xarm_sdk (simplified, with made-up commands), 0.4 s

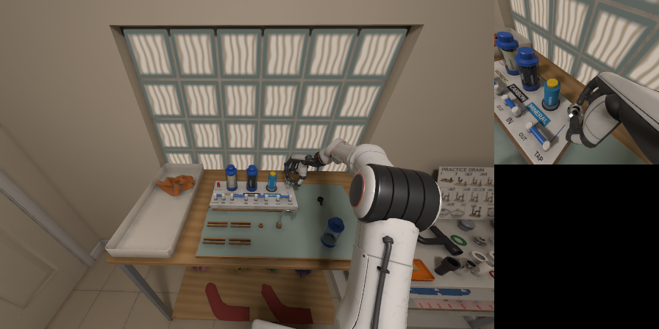R 737 89 109, -14 28 -95, 87 49 1, 20, tips 24 39 155, 24 95 157, 9 64 89, -14 61 80, -31 59 72. Base. Camera 28 173 697, 80 16 -58, 19 -98 0
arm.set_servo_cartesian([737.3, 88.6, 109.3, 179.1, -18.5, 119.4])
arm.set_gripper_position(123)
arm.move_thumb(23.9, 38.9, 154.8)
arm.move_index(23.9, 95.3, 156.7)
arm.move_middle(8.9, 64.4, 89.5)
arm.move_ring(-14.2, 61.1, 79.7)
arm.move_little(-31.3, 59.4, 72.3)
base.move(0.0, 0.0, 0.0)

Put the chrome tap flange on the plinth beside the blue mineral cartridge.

arm.set_servo_cartesian([738.4, 87.9, 78.2, 177.7, -17.6, 119.9])
arm.set_gripper_position(28)
arm.move_thumb(24.9, 46.9, 151.9)
arm.move_index(24.9, 87.4, 153.7)
arm.move_middle(8.9, 63.9, 89.7)
arm.move_ring(-14.4, 61.4, 79.4)
arm.move_little(-30.7, 59.4, 72.6)
base.move(0.0, -0.1, 0.0)
